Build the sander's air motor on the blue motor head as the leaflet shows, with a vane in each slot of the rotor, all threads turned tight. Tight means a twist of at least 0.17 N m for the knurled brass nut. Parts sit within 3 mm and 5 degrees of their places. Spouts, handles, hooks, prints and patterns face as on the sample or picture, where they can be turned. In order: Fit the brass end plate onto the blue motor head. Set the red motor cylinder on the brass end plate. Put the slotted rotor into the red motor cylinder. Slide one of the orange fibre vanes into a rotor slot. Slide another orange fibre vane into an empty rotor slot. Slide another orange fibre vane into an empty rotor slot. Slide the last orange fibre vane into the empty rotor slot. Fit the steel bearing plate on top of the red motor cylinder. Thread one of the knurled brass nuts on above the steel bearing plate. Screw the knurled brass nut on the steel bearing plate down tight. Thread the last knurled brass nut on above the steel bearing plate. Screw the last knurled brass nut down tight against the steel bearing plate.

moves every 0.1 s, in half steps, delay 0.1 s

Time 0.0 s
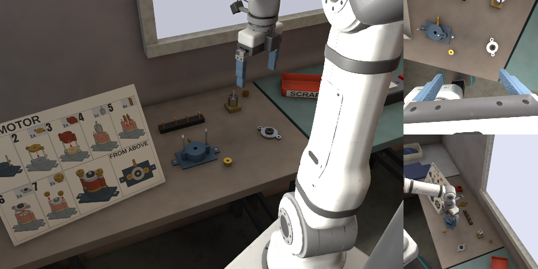C541 R534611432500600500575500567110e549528343

hold
R500494500
R500480500e500482500
R500462500e500464500
R500450500e500454500
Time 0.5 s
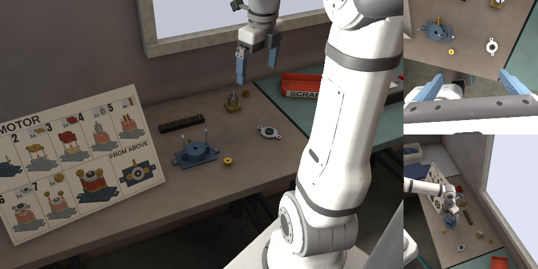C541 R534608432500600500575500567110e549528343

R500448500e501456498
R500452500e501456498
R500460500e499456502
R500476500e499462504
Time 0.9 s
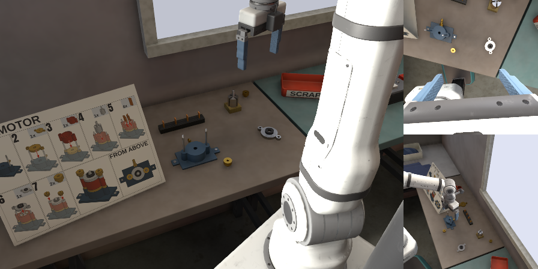C541 R534597432500600500575500567110e549518343

hold
hold
hold
hold
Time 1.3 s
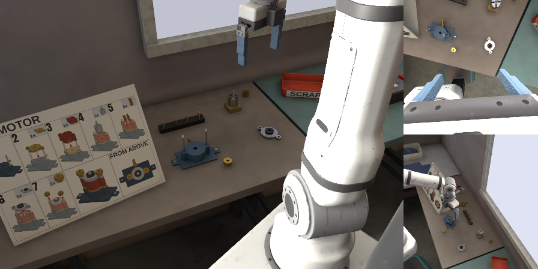C541 R534596432500600500575500567110e549513344

hold
B502500505
B507500519
B512500538
R496502500 B516501553
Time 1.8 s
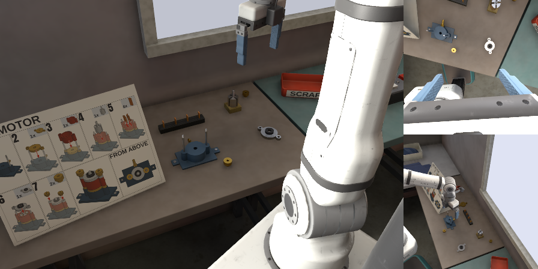C541 R533595433500600500574500567110e548513344

B515500557
B511501549
hold
hold
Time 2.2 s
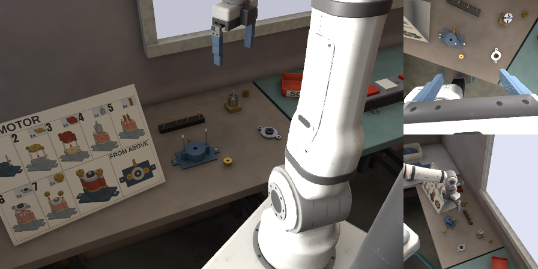C541 R518596434500600500567500574110e542513347

R503498499
hold
R499500502
hold
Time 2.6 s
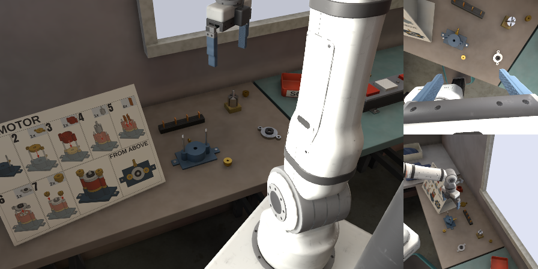C541 R515596433500600500565500576110e542513347

hold
hold
hold
R496490503500500500460 B500500500
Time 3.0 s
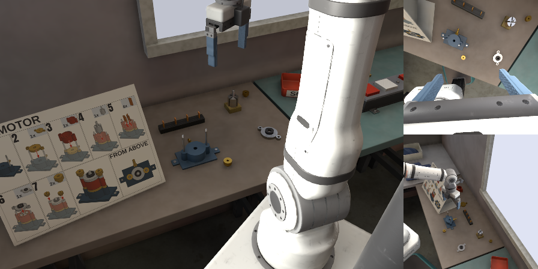C541 R515596433500600500565500576110e542513347

R493482505500500500460
R482486515500498500460
R469504527500498500460
R450530541500498500500
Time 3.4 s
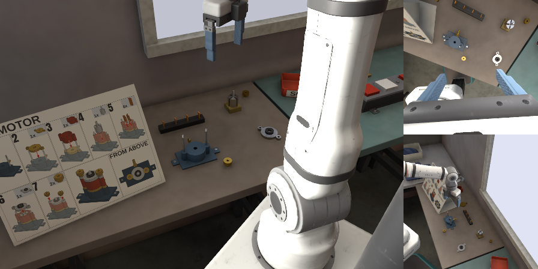C541 R513593435500600500564500576094e541514348

R435554551500498500500
R424572559500496500500
R422584560500496500500
R420588554500496500500
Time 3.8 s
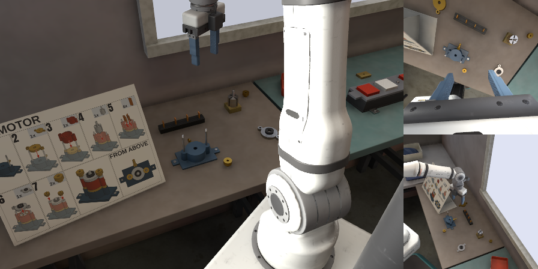C541 R499605446500600499563500578067e535516362

R418590549502496501500
R414590540502496501500
R410592531502496501500
R406592521502496501500
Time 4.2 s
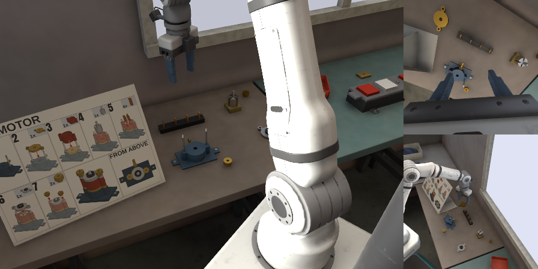C541 R482623455501600499561500579067e523524379

R405590514502496501500
R406590505502496501500
R405590498499496502500
R405592494499496502500
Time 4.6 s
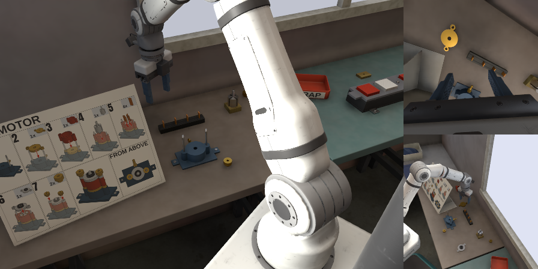C541 R463642457501600500559500581067e510534391

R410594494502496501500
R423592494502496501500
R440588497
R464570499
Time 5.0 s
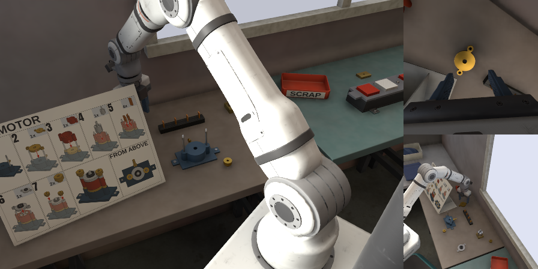C541 R446661456501600500556500583067e496547398

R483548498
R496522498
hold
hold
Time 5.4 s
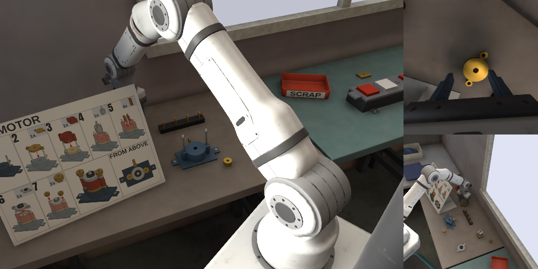C541 R442670456501600500556500583067e491554401

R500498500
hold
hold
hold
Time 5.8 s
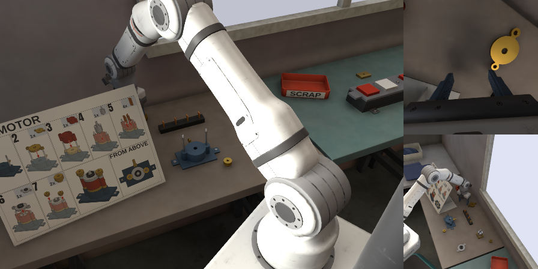C541 R442670456500600500556500583067e491554401

hold
R501490507500502500500
R502484522500506500500
R504482550500518500500
R507488575500528500500
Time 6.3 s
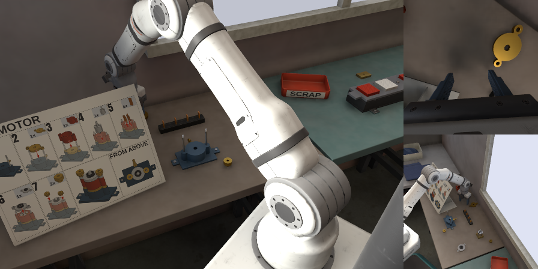C541 R442669457500600500558500582067e491554401

R507496583500530500500
R506506576500528500500
R503514552500518500500
R501518528502510501500
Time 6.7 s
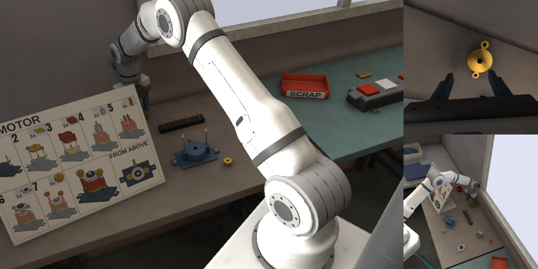C541 R444668473500600499573500569067e492562409

R500512509
hold
hold
R501500498
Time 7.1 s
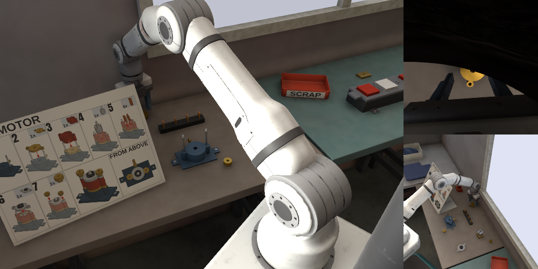C541 R444670477500600500576500565067e492566411

R500502500
R501510507
R499518513
R500524512
R499522506
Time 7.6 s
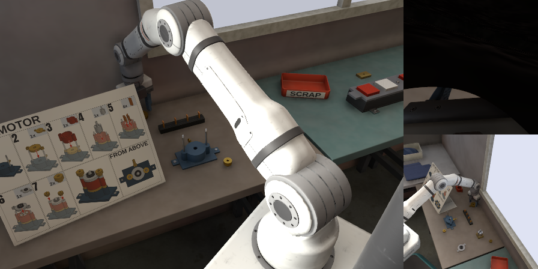C541 R444673478500600500576500565067e492568412

R502514501
hold
hold
hold
R500498500500500500460
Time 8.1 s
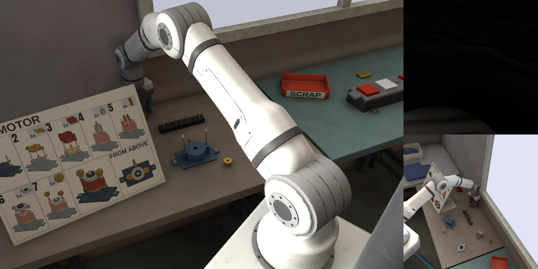C541 R444675479500600500576500565067e491570413

R500498500500500500460
R500498500500500500460
R500500500500500500460
R500500500500500500460
R500500500500500500490
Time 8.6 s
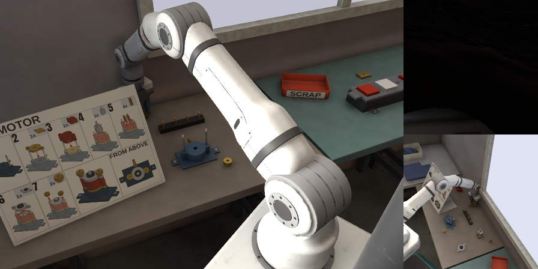C541 R444675479500600500576500565052e491570413

R501498498500500500490
R501486498500500500490
R505470496500498500500
R516454484500496500500
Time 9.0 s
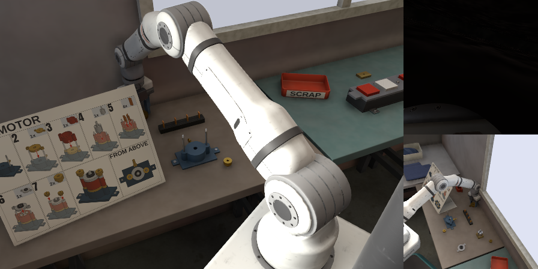C541 R444674478500600500576500566052e491569413

R531446469500494500500
R548444451500490500500
R564448437498488499500
R576454423498484499500
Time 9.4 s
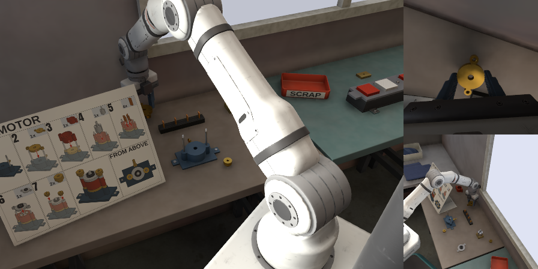C541 R451664471500600500572500570052e496557408

R583458415498480499500
R586458410500470500500
R585458412500458500500
R581458414498440499500
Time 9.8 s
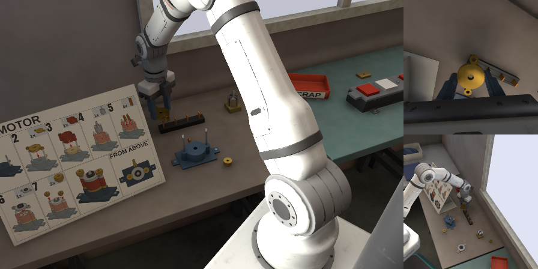C541 R468655454500600500558500581052e507539396

R576458419498424499500
R568458426498410499500
R559460434498402499500
R548470442498402499500
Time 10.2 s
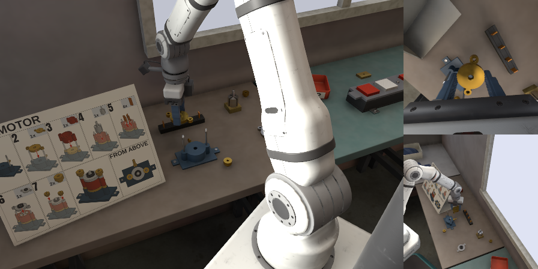C541 R483647438500600500507500600052e518526382

R541482450500410500500
R533498461500428500500
R524510472500446500500
R513524484498468499500
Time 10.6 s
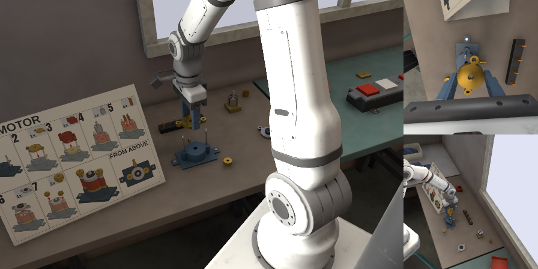C541 R491644428500600500451500587052e525520372

R507526492498484499500
R504518497500494500500
hold
hold
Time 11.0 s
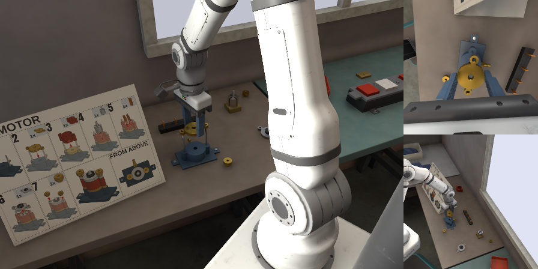C541 R493649427500600499441501581052e524521373

hold
R500506500
R501512498
R502520496
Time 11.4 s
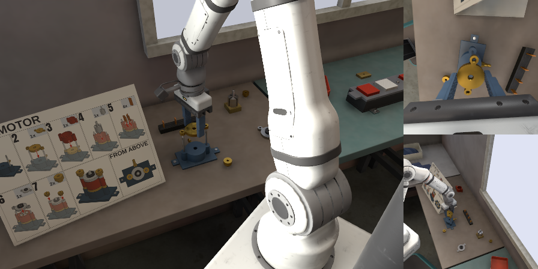C541 R493650427500600499441500581052e524521374

R501526498
R500536500
R500542500
R500546500
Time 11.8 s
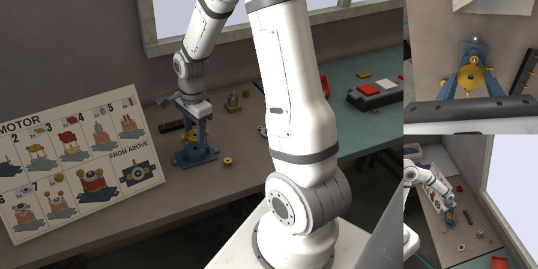C541 R493656427500600499441501581052e522523377

R501544498
R501536498
R500522500
R500510500
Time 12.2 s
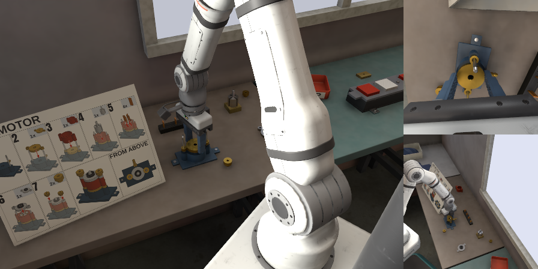C541 R493665426500600499441501581052e518527384

hold
hold
R500500500500500500515
hold
hold
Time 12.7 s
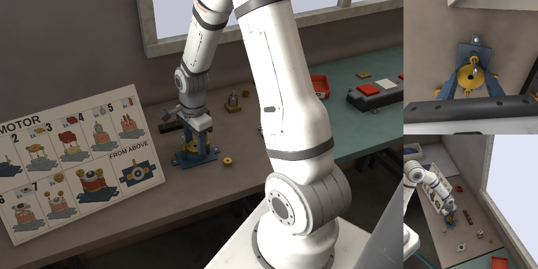C541 R493666427500600500441500581055e518528385

hold
hold
hold
R500484500
R500468500
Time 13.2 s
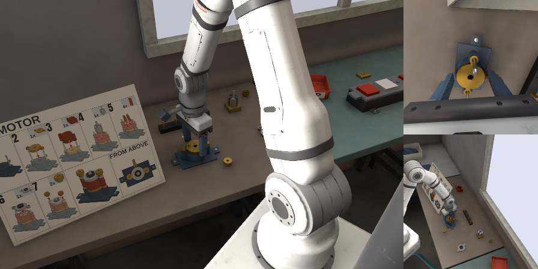C541 R493665427500600499441501581067e518528385

R493448505
R486440513500498500500
R476442523
R468452530500496500500
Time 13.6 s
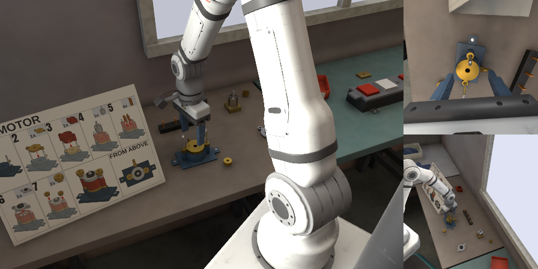C541 R491655428500600500441500580067e521524379

R455464541500496500500
R443474551500494500500
R430486564500494500500
R420494575500494500500
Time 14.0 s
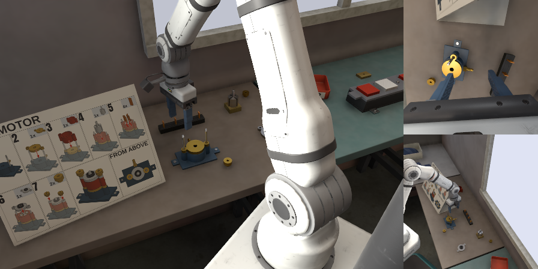C541 R481648437500600500438500578067e519525380

R412502577500492500500
R408506573500492500500
R408508559502492501500
R411508547502492501500
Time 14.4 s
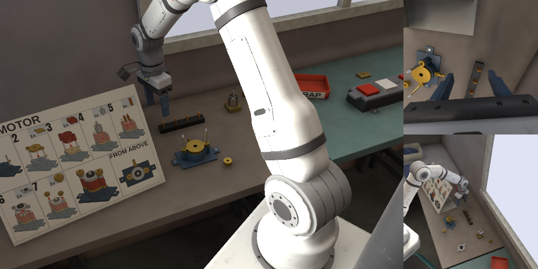C541 R463648452501600499434501575067e508534390

R413508534502492501500
R411508524502494501500
R409508512500494500500
R405508503500492500500
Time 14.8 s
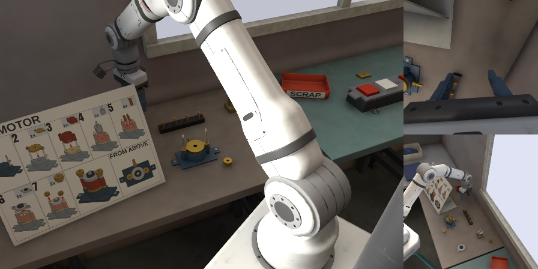C541 R444650459501600500430501572067e498545396

R398508490501492503500
R392510480501492503500
R388510468500492500500
R384514462500492500500
